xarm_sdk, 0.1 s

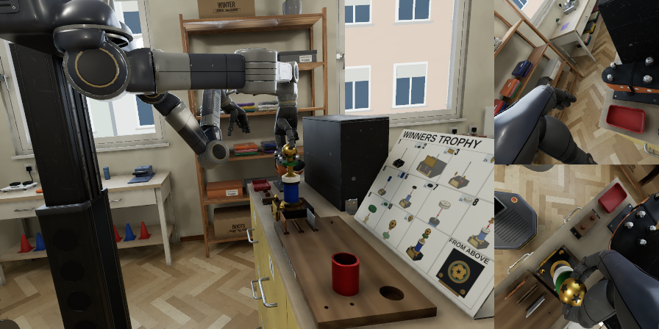R 502 79 222, 9 -60 -80, -13 79 -60, 39, tips 15 19 124, 24 72 125, 7 74 125, -9 41 58, -21 41 53. L 375 430 260, 0 0 -100, -72 -69 0, 96, tips 15 12 123, 21 -106 124, 4 -106 125, -13 -107 122, -28 -104 102. Base. Camera 287 -770 361, 9 98 -20, 99 -11 -7
right.set_servo_cartesian([502.4, 79.2, 221.8, -142.8, -0.3, -170.5])
right.set_gripper_position(349)
right.move_thumb(15.3, 18.5, 124.4)
right.move_index(24.1, 71.9, 125.1)
right.move_middle(6.6, 74.0, 125.3)
right.move_ring(-9.4, 40.9, 57.5)
right.move_little(-21.5, 40.8, 52.7)
left.set_servo_cartesian([374.6, 429.9, 260.1, 179.7, -0.1, -46.2])
left.set_gripper_position(850)
left.move_thumb(15.0, 12.0, 123.1)
left.move_index(21.1, -105.7, 124.2)
left.move_middle(4.0, -106.2, 125.3)
left.move_ring(-12.5, -106.9, 121.5)
left.move_little(-28.1, -104.4, 102.2)
base.move(0.0, 0.0, 0.0)

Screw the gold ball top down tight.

right.set_servo_cartesian([504.2, 79.0, 222.0, -142.8, -0.1, -197.7])
right.set_gripper_position(220)
right.move_thumb(16.8, 36.1, 121.2)
right.move_index(22.7, 64.5, 123.9)
right.move_middle(6.4, 65.7, 123.1)
right.move_ring(-9.9, 41.3, 56.6)
right.move_little(-21.3, 41.2, 51.9)
left.set_servo_cartesian([374.7, 429.9, 260.3, 179.7, 0.0, -46.2])
base.move(-0.1, -0.1, 0.0)
